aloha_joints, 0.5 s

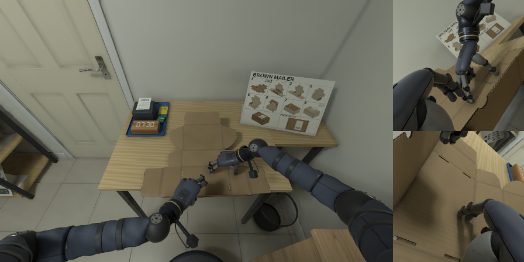R joints 38 34 -61 76 85 -52 -62, 504 -126 15, 2 3 -100, 14 99 3, 96, tips 15 -11 123, 24 106 124, 5 108 125, -10 40 66, -22 39 60. L joints 21 37 -82 116 -41 -45 79, 385 -11 85, 43 -30 -85, -70 48 -53, 54, tips 15 -10 125, 24 -79 126, 6 -79 125, -10 -40 66, -21 -39 60. Torso joints 787. Base. Head 0 48. Camera 124 0 718, 67 0 -74, 0 -100 0
[0.370, 0.645, -1.425, 2.022, -0.710, -0.787, 1.375, 0.56, 0.015, -0.010, 0.125, 0.024, -0.079, 0.126, 0.006, -0.079, 0.125, -0.010, -0.040, 0.066, -0.021, -0.039, 0.060, 0.667, 0.600, -1.062, 1.328, 1.490, -0.913, -1.084, 1.00, 0.015, -0.011, 0.123, 0.024, 0.106, 0.124, 0.005, 0.108, 0.125, -0.010, 0.040, 0.066, -0.022, 0.039, 0.060, 0.787, 0.000, 0.000, 0.000, -0.002, 0.836]

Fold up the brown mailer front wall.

[0.436, 0.522, -1.333, 1.856, -0.538, -0.941, 1.361, 0.44, 0.015, -0.022, 0.124, 0.024, -0.079, 0.126, 0.006, -0.080, 0.125, -0.010, -0.040, 0.066, -0.021, -0.039, 0.060, 0.669, 0.573, -1.080, 1.282, 1.472, -0.917, -1.084, 1.00, 0.015, -0.007, 0.124, 0.024, 0.106, 0.124, 0.004, 0.110, 0.125, -0.010, 0.040, 0.067, -0.021, 0.039, 0.060, 0.787, 0.000, 0.000, 0.000, -0.004, 0.838]
